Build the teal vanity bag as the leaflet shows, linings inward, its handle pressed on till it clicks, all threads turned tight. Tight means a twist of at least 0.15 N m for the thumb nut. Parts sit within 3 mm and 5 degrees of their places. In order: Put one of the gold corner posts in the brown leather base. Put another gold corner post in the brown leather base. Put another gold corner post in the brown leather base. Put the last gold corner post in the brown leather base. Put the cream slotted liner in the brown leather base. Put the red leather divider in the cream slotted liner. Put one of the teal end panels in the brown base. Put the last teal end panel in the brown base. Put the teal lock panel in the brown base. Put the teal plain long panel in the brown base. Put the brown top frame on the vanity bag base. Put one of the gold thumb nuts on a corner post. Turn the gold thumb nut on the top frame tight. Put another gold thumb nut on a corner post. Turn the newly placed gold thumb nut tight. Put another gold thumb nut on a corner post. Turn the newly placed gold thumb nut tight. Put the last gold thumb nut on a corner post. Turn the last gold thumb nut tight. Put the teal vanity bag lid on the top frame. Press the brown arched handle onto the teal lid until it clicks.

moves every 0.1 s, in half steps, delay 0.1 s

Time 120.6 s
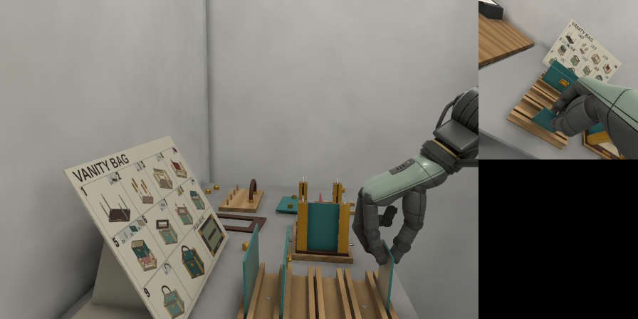C510 R558566392497600501403497522001t519544649i531564650m508565650r487548580e662507436

Rt502516494i498492497m499494496r500500496
Rt502517494i498491497
R500498500m500493497r500500496
R500488500
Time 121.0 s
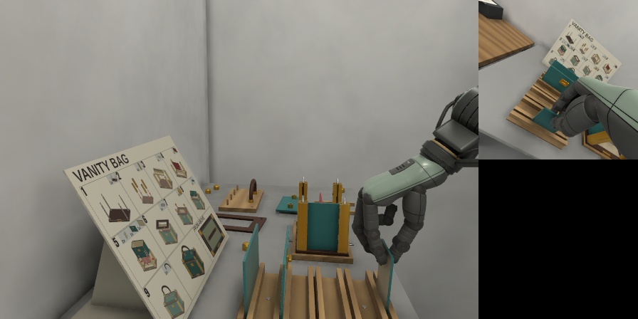C510 R558566392497600501403497523000t519546648i531563650m508565649r487548576e662507436

R500474500r500500497
R501456502500498500500r500501497
R506442510500494500500
R516438535500484498500r500501497
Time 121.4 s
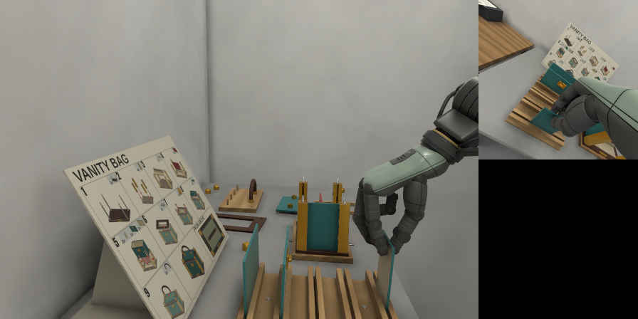C510 R558561392497600501402497522000t519546648i531563650m509565649r487549572e662507437

R526442562500474498500
R533444576498468500500r500501497
R534442580499466498500
R532444580500464498500
